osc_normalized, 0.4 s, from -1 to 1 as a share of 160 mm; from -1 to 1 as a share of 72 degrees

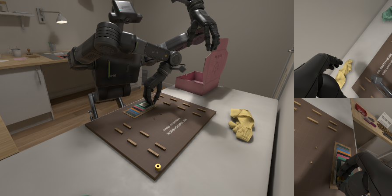R 452 61 804, 0 0 -100, 2 -100 0, 7, tips 14 36 124, 23 57 125, 6 58 125, -10 42 56, -22 42 51. L 542 210 1067, 0 0 -100, -100 0 0, 96, tips 15 12 123, 21 -106 124, 4 -106 125, -13 -107 122, -28 -104 102. Camera 1016 -289 1121, -79 44 -42, 47 88 4

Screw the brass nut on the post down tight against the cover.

[-0.002, -0.009, 0.000, 0.001, 0.002, 0.216, 0.75, -0.011, -0.077, 0.018, 0.003, 0.048, 0.013, 0.000, 0.046, 0.014, 0.000, 0.000, 0.000, 0.000, 0.000, 0.000, 0.000, 0.001, 0.000, 0.000, 0.000, 0.000, -1.00, 0.000, 0.000, 0.000, 0.000, 0.000, 0.000, 0.000, 0.000, 0.000, 0.000, 0.000, 0.000, 0.000, 0.000, 0.000]
